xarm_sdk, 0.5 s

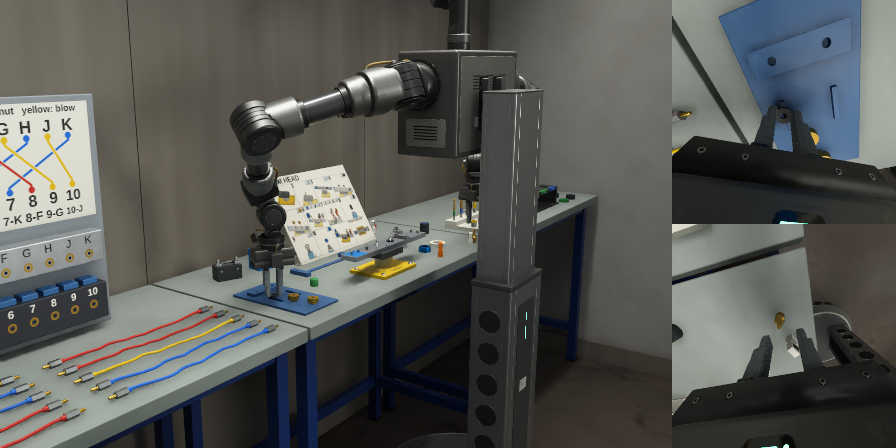R 209 -457 82, 0 1 -100, -100 1 0, 35. L 354 436 32, 0 0 -100, -50 -86 0, 21. Base. Camera -867 1745 613, 59 -77 -22, -79 -61 -1
right.set_servo_cartesian([209.3, -457.2, 81.7, -180.0, 0.3, -90.4])
right.set_gripper_position(268)
left.set_servo_cartesian([354.3, 435.5, 32.0, -179.8, 0.1, -30.3])
left.set_gripper_position(164)
base.move(0.0, 0.0, 0.0)

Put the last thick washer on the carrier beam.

right.set_servo_cartesian([209.1, -457.3, 81.8, -180.0, 0.3, -90.4])
left.set_servo_cartesian([342.5, 367.0, 94.7, -179.8, 0.0, -30.3])
left.set_gripper_position(9)
